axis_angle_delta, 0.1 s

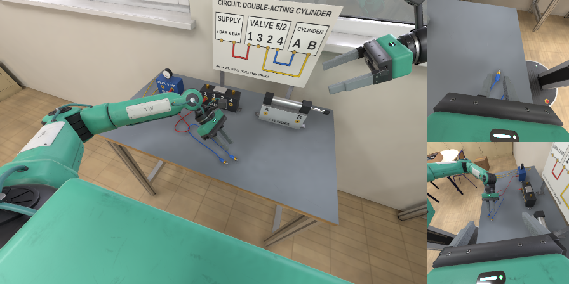R 590 -126 343, -5 82 -57, 100 4 -4, 110. L 506 99 71, -14 -69 -71, -98 20 0, 26. Base. Camera 127 25 569, 58 20 -79, 33 -95 0

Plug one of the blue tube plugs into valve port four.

right position: 0.0 0.0 0.0; rotation: -1.00 -0.03 -0.05 0.1
left position: -0.6 -1.2 -1.5; rotation: 0.00 0.02 -1.00 3.0
base: 0.0 0.0 0.0
